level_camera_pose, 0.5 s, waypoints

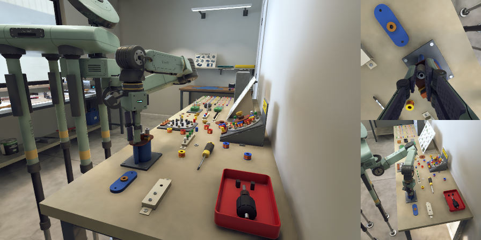R -145 222 612, 0 100 0, -63 0 78, 14. Base. Camera 331, 0 26 97, 100 -1 0
R464555403500600500437500578014 B500500500

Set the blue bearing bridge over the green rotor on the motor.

R464555403500600500437500578030
